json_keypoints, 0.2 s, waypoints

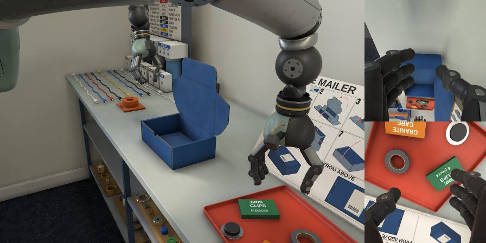R 562 -423 922, 0 -1 -100, -49 87 -1, 71, tips 0 -45 145, 23 43 147, 0 43 147, -23 44 146. L 540 252 981, -1 -33 -94, 100 0 0, 29, tips 0 24 145, 23 -23 146, 0 -23 147, -23 -23 146. Base. Camera 142 -783 1265, 43 82 -39, 89 -46 0
{"right": {"points": [561.4, -420.8, 1042.5, 583.9, -462.3, 923.1, 539.5, -382.9, 921.9], "thumb": [0.0, -45.2, 144.7], "index": [23.0, 43.4, 146.9], "middle": [0.0, 43.5, 146.8], "ring": [-23.0, 43.7, 146.3]}, "left": {"points": [540.4, 292.4, 1094.1, 564.5, 252.3, 980.9, 515.0, 252.4, 981.1], "thumb": [0.0, 24.3, 144.7], "index": [23.0, -23.1, 146.3], "middle": [0.0, -22.9, 146.7], "ring": [-23.0, -23.4, 146.3]}, "base": [0.0, 0.0, 0.000]}

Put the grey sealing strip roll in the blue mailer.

{"right": {"points": [563.3, -468.6, 1026.6, 570.9, -514.8, 907.1, 554.1, -425.0, 906.2], "thumb": [0.0, -45.6, 144.7], "index": [23.0, 43.7, 146.9], "middle": [0.0, 43.8, 146.8], "ring": [-23.0, 44.3, 146.4]}, "left": {"points": [539.7, 291.9, 1093.8, 564.2, 251.8, 980.6, 514.3, 252.0, 980.8], "thumb": [0.0, 23.9, 144.3], "index": [23.0, -23.3, 146.3], "middle": [0.0, -23.4, 146.7], "ring": [-23.0, -23.6, 146.4]}, "base": [0.8, 0.0, 0.000]}
